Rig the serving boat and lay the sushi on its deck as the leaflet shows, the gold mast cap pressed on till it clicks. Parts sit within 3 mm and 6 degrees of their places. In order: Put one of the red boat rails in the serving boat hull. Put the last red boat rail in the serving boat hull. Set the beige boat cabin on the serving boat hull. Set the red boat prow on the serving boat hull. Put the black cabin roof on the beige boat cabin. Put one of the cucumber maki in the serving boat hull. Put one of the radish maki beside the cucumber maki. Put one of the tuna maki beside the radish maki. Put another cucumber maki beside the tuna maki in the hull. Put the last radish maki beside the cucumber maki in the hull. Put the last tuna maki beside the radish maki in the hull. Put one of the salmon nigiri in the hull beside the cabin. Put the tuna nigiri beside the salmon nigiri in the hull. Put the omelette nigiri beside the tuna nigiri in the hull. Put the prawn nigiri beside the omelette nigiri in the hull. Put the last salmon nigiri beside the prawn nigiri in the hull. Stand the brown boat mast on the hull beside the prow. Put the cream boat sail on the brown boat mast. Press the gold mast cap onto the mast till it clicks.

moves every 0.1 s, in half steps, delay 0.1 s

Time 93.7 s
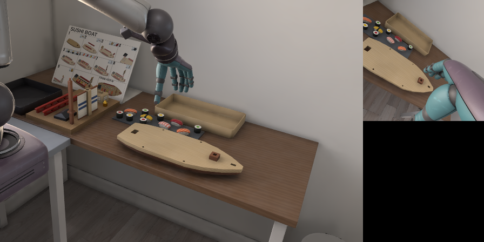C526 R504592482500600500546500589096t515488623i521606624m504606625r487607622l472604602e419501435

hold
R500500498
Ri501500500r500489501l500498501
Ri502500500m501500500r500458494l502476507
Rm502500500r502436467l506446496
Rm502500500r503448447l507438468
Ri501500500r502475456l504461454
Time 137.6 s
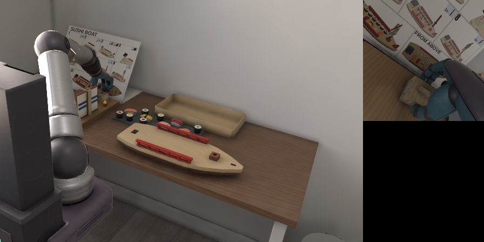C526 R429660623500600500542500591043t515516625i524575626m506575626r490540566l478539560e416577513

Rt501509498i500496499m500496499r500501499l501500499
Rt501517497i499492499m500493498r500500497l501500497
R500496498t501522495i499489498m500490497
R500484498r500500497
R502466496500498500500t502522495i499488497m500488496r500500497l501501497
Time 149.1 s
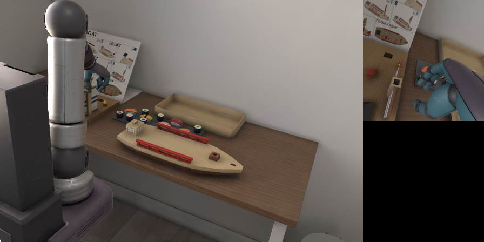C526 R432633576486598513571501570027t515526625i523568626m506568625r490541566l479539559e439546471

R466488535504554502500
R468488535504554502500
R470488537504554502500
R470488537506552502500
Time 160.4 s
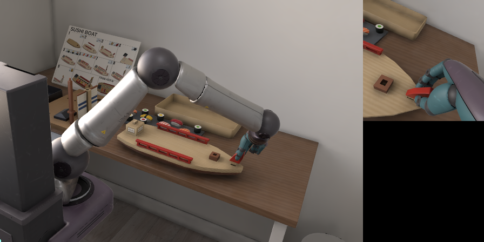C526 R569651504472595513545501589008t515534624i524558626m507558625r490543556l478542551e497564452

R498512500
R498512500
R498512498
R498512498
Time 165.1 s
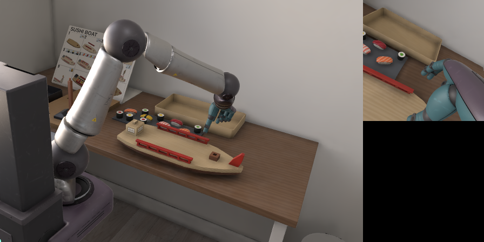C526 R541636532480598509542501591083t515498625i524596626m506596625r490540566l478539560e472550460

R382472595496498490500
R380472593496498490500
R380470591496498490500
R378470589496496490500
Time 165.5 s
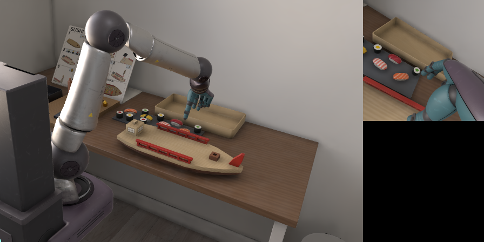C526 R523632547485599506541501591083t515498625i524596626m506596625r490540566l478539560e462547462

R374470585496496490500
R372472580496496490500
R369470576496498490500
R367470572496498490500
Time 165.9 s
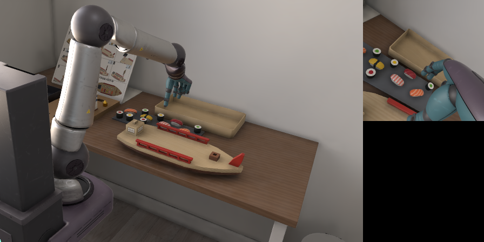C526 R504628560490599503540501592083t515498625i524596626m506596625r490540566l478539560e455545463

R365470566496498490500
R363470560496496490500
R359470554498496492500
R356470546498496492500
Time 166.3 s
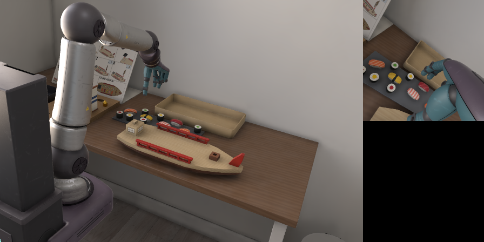C526 R483624570496600501538501592083t515498625i524596626m506596625r490540566l478539560e449545464

R352470536496498492500
R351472525496498490500
R351472517496498490500
R349472509496498490500
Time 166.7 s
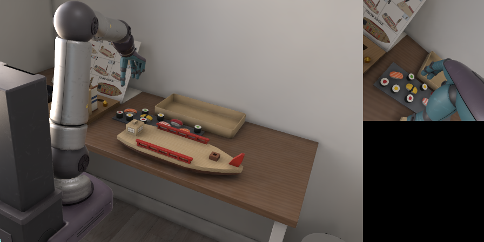C526 R461620576501600499537501593083t515498625i524596626m506596625r490540566l478539560e445545464

R350472503496498490500
R350474499496498490500
R350476499496496490500
R350482497496496490500
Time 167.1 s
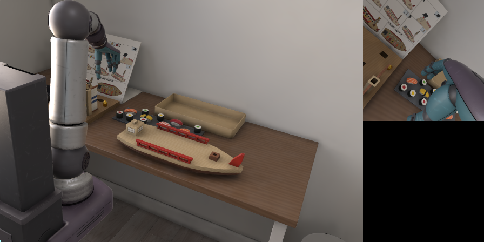C526 R438616577507600497536500593083t515498625i524596626m506596625r490540566l478539560e442545467

R348490499498496490500
R352512497496498490500
R362538498498498492500
R392576497498498494500
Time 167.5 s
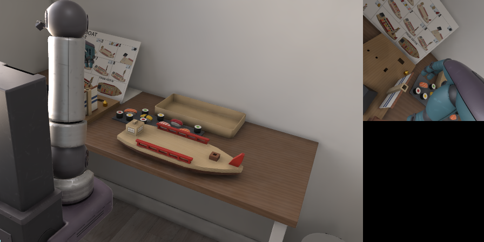C526 R415615577512599495534500594083t515498625i524596626m506596625r490540566l478539560e438547474

R426608499498498496500
R460632496
R482642497
R494644496
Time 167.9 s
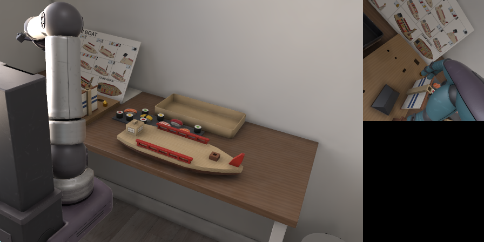C526 R403631577515599495533500594083t515498625i524596626m506596625r490540566l478539560e433550483

R498638496
R500614496
R500588496
R500552496
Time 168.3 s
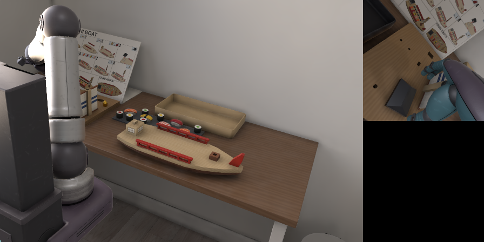C526 R402652577515599494533500594083t515498625i524596626m506596625r490540566l478539560e429554490

hold
R500508498
hold
hold
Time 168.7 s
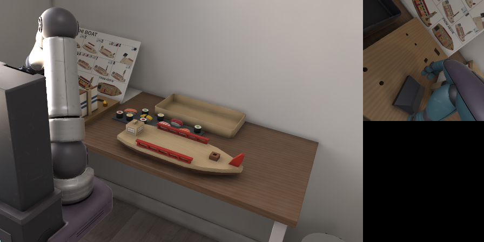C526 R402657577515599495533500594083t515498625i524596626m506596625r490540566l478539560e428555491

hold
hold
hold
R502498496
R504498496
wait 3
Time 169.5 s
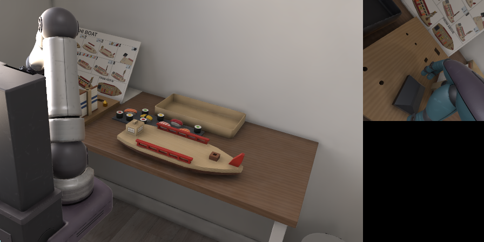C526 R403657577515599494533500594083t515498625i524596626m506596625r490540566l478539560e428555491

hold
R500514498
R500530498e497510518
R500542498
R500540498
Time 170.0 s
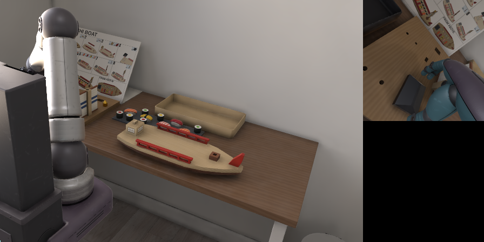C526 R403659577515599494533500594083t515498625i524596626m506596625r490540566l478539560e428556493

R500528498
hold
hold
hold
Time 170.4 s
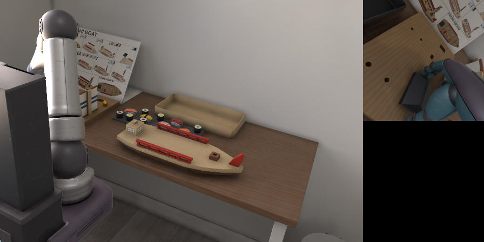C526 R403664577515599494533500594083t515498625i524596626m506596625r490540566l478539560e427557495

hold
Rt500504500i500497500m500495500
hold
Rt500504500i500497500m500495500
Rt500504500i500497500m500495500
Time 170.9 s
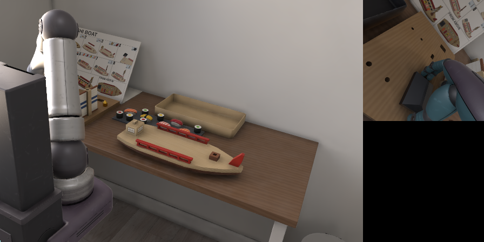C526 R403664577515599494533500594076t515501625i524593626m506592625r490540566l478539560e427557495

Rt500504500i500497500m500495500
Rt500504500i500497500m500495500
Rt500499500i500497500m501500500
Ri500497500
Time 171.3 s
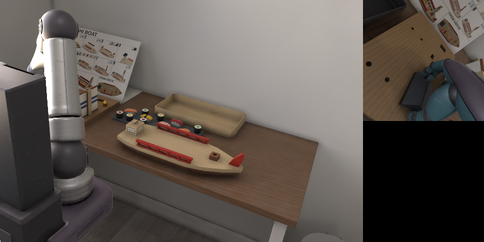C526 R403664577515599495533500594070t516504625i524590626m506588625r490540566l478539560e427557495

Ri500497500m500501500
Ri500497500
Ri500496500
Ri500501500
Rt500506500i500499500m500497499r500500499
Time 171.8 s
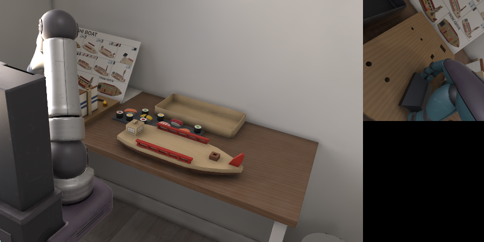C526 R403664577515599495533500594070t515504625i524588626m506588625r490540566l478539560e427557495

Rt500514500i499496500m500493499r500500497l501500498
R502496498t500519500i499492500m500491499
R502480498t500516500i499491500r500500497l501501497
R502456498t501517499i499489499m500490499r500500497
R500422498i499490500l501500497
R502392498r500500497l500500498
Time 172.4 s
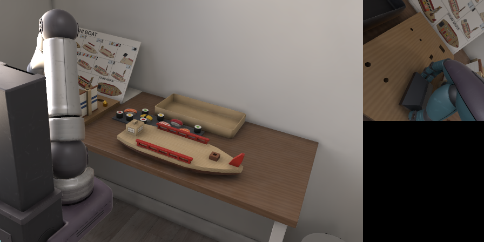C526 R403661577515599495533500594067t515505625i524587625m506587625r490540562l479540556e428556492

R510368500t501518499l500500498
R524360507i500491500r500501497l500500498
R551370518500502500500
R583392532500504500500r500501498l500501498
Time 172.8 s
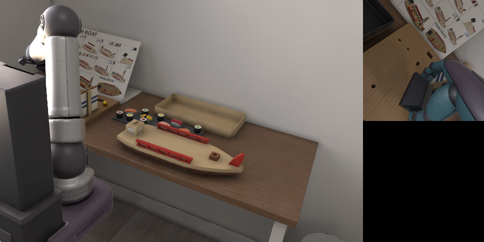C526 R404642578515599495533500594067t515505624i524587626m506587625r490540559l479540554e433551484

R610422543
R628448550500504500500
R638470552500504500500r500501499l500501499
R644484550
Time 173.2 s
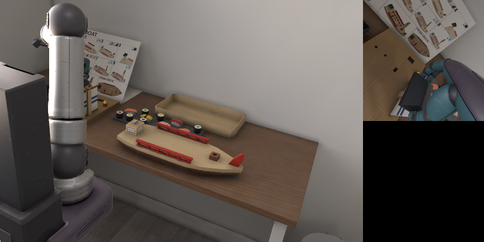C526 R420630584514599494535500594067t515505624i524587626m506587625r490541557l478541552e439550483

R649492537502504500500
R651496519502504500500r499501499l500501499
R647498484502506500500
R640498452
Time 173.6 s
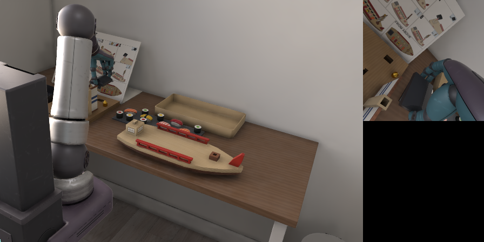C526 R443628591514599494537500593067t515505624i524587626m506587625r490542556l478542551e444550483

R622498419502504500500
R605496395502504500500
R588500376500504500500
R574504365500506500500
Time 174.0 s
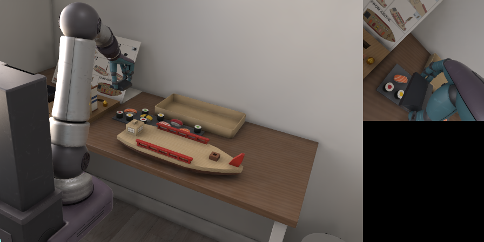C526 R462628579514599495539500592067t515505624i524587626m506587625r490542556l478542551e446546470

R564516361
R558530362500504502500
R552554376500504502500
R543574396
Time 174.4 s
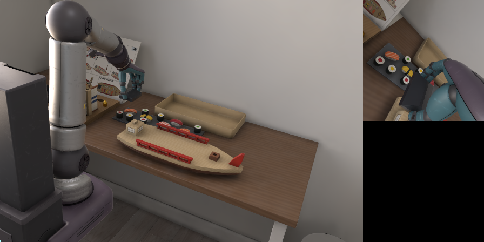C526 R472631559513599494541500591067t515505624i524587626m506587625r490542556l478542551e443544454

R527578429
R516570457498502500500
R507548480
hold
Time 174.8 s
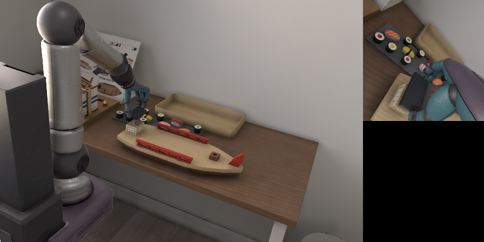C526 R476642548513599494542500591067t515505624i524587626m506587625r490542556l478542551e442544452

hold
hold
hold
hold
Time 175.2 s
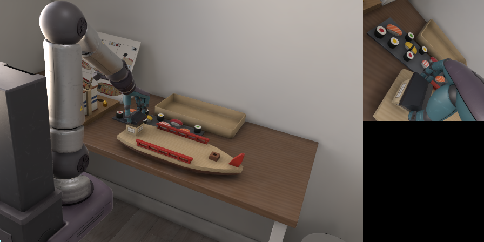C526 R477645547513599493543500590067t515505624i524587626m506587625r490542556l478542551e443544453

R502500498
R502502500500500498500
R502506500
R502508500
R500510498
R500512498
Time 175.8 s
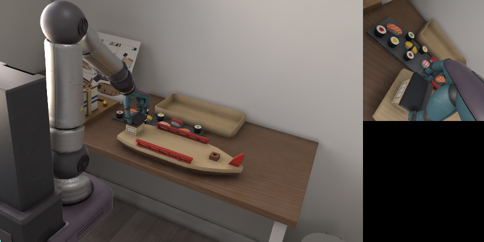C526 R477646547514599493543500590067t515505624i524587626m506587625r490542556l478542551e443544454

R500512498
R500512498
R500512498
R500510498
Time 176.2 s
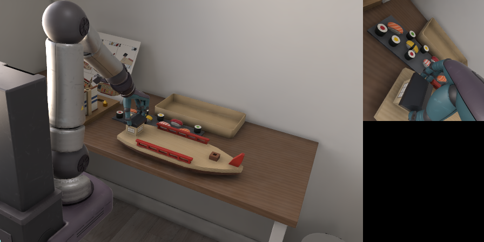C526 R477648547514599493543500590067t515505624i524587626m506587625r490542556l478542551e444544456

R502508498
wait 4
R500500498
Rt501509500i500496500m500496500
Rt499500500i500499500m500499500
Rt500498500i500502500m500502500
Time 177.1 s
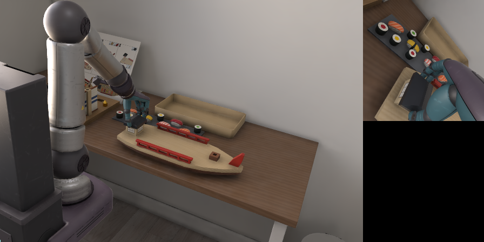C526 R477649547514599493543500590069t515503624i524587626m506587625r490542556l478542551e444544456

Rt500496500i500504500m500504500
Rt500494500i500508500m500508500r500499502l500499501
Rr501497503l501497503
Rt500498500r500498506l501498506
Rm500501500r500499504l501499504
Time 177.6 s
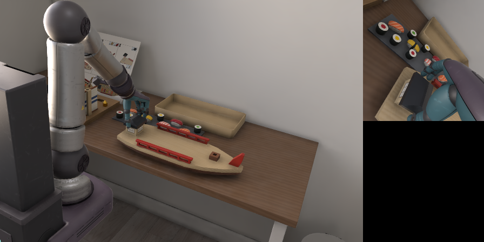C526 R477649547514599493543500590083t515497624i524595626m507595625r490540558l478540553e444544456

Rr500500503l500500502
Rr500500502l500500502
Rr500500502
Rr500500502
Rr500500502l500500502
Rr500500502
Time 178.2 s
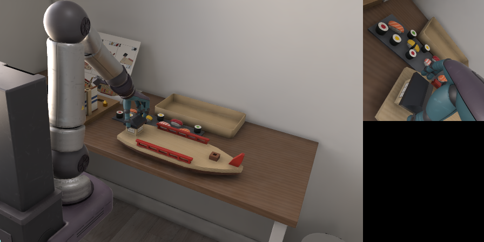C526 R477649547514599493543500590082t515498624i524595626m507595625r490540565l478540559e444544456

Rr500500502l501500501
R502494498l501500501
R502482498
R500468498
R500454498
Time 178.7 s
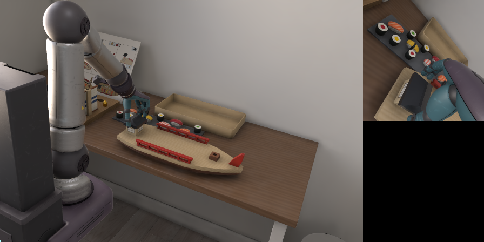C526 R477647547514599493543500590082t515498624i524595626m507595625r490540566l479540560e443544455

R498448498
R500450498
R500462498
hold
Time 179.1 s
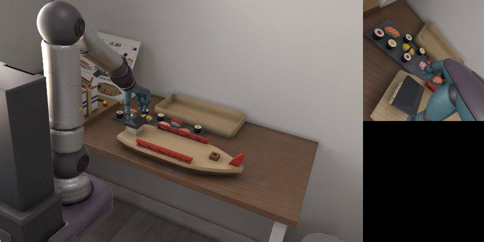C526 R477640547514599493543500590082t515498624i524595626m507595625r490540566l479540560e442543451

hold
hold
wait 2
R500498498i499500500m500499500
Rt500498500i497503500m499486498
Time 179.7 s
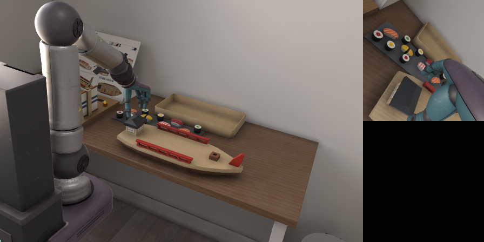C526 R477639547514599493543500590082t515498624i524595626m507595625r490540566l479540560e441543450

Rt500494500i494507500m498461482
Rt500491499i493509498m499454463
Rt500492499i494507498m501464458
Rm501485470
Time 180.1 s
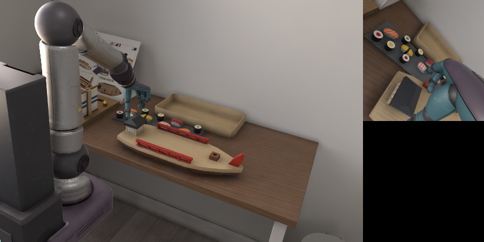C526 R477639547514599493543500590072t515489623i517604624m505548592r490540566l479540560e441543450

hold
Rm500499494
Rm500500495
R510500502502496500500t500516502i500488502
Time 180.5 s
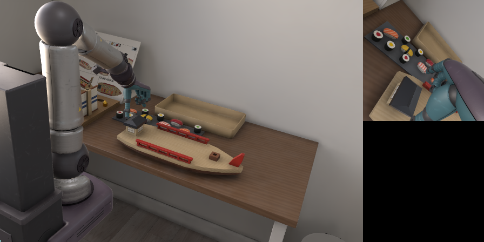C526 R477639547514599493543500590072t515488623i515606624m506543576r490540566l479540560e441543450

R528502511502490502500
R551506520502482502500t500514501i500486501
R575510529502470504500t500509500i500488500
R592512536502462504500t500509500i500489500e558506553
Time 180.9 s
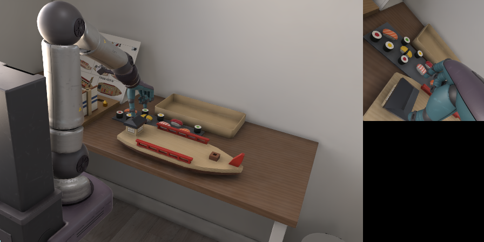C526 R482640550513599495535500594047t515505625i515590625m506544574r490540566l479540560e443544454

R604510541504456506500t500511500i500488500e584512554
R610510543504454506500t500510500i500488500e608518549
R616510545504450508500t500509500i500495500
R614510545504450508500t500501500i500495500
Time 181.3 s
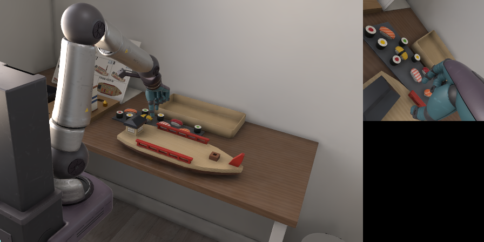C526 R498642557510599498513501599028t515517625i515576626m506544574r490540566l479540560e457546462

R614510545504448508500t500502500
R612512545502448508500t500501499i500496499
R612516545502448506500t500501500i500499500
R612522545500448506500t500502500
